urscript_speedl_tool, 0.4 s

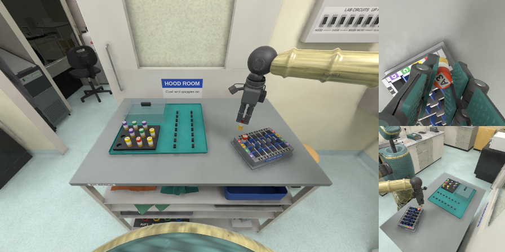R 232 382 486, 0 100 0, 42 0 91, 19. Head 11 42. Camera 553, 0 66 75, 100 0 0

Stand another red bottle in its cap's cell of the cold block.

speedl(in_tool([-0.151, 0.079, 0.033, 0.00, 0.00, 0.00]), a=5)
rq_move(219)
set_head([0.00, 0.00])
